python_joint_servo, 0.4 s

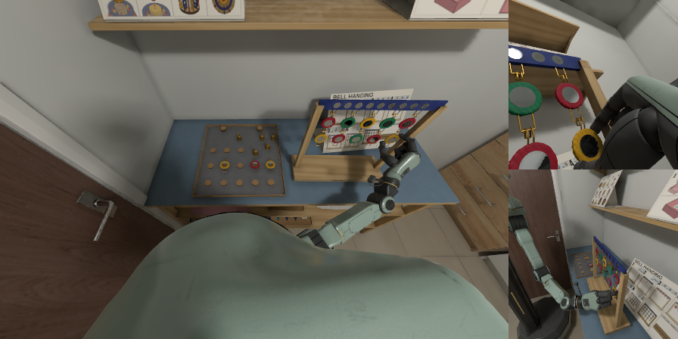R joints 81 28 66 127 -37 -66, 357 -710 1032, 94 -35 -1, -26 -69 68, 27, tips 20 24 149, 20 86 150, 8 54 76, -14 51 68. Torso joints 583. Base. Camera 96 -23 1550, 51 -18 -84, -33 -94 0
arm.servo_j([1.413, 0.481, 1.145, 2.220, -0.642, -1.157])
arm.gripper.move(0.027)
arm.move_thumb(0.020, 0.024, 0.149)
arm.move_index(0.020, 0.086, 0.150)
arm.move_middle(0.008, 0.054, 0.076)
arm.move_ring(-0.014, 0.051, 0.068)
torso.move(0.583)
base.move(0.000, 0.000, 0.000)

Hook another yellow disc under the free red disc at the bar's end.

arm.servo_j([1.412, 0.480, 1.147, 2.219, -0.641, -1.157])
arm.gripper.move(0.028)
arm.move_thumb(0.020, 0.023, 0.149)
arm.move_index(0.020, 0.087, 0.150)
arm.move_ring(-0.013, 0.051, 0.068)
